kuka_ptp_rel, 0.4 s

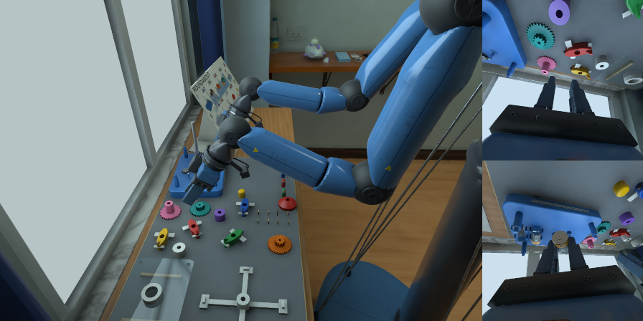R joints -27 27 76 16 -72 -27, 615 116 983, 34 46 -82, -80 60 0, 25. L joints 12 4 109 -9 -79 14, 558 347 989, 52 26 -82, -45 89 0, 30. Torso joints 778. Base. Camera 132 819 1502, 41 -73 -55, -88 -47 -4

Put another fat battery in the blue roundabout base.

R: PTP_REL {A1 1.88, A2 6.21, A3 -11.79, A4 -8.09, A5 8.43, A6 13.79}
R: GRIP(0.0)
